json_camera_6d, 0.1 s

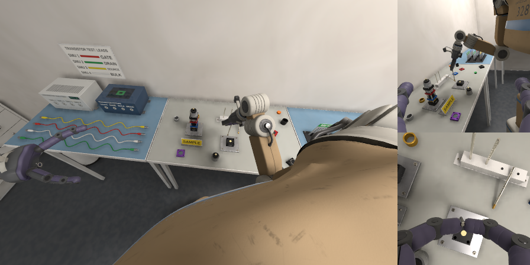R 164 -43 660, -7 20 98, 99 -14 10, 0, tips 0 -10 130, 0 7 131. L -318 51 348, 96 -19 22, 28 85 -46, 126, tips 0 75 146, 0 -74 147. Base. Camera 646, 0 -58 -81
{"right": {"position": [0.164, -0.043, 0.660], "rotation": [-0.153, -0.970, 0.188, 0.986, -0.136, 0.100], "gripper": 0.000, "thumb": [0.000, -0.010, 0.130], "index": [0.000, 0.007, 0.131]}, "left": {"position": [-0.318, 0.051, 0.348], "rotation": [0.102, -0.498, -0.861, 0.278, 0.846, -0.456], "gripper": 0.126, "thumb": [0.000, 0.075, 0.146], "index": [0.000, -0.074, 0.147]}, "base": [0.000, 0.000, 0.000]}

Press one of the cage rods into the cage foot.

{"right": {"position": [0.163, -0.038, 0.657], "rotation": [-0.155, -0.970, 0.185, 0.986, -0.139, 0.096], "gripper": 0.000, "thumb": [0.000, -0.003, 0.125], "index": [0.000, -0.007, 0.121]}, "left": {"position": [-0.318, 0.051, 0.348], "rotation": [0.102, -0.498, -0.861, 0.278, 0.845, -0.456], "gripper": 0.126, "thumb": [0.000, 0.075, 0.146], "index": [0.000, -0.074, 0.147]}, "base": [0.000, 0.000, 0.001]}
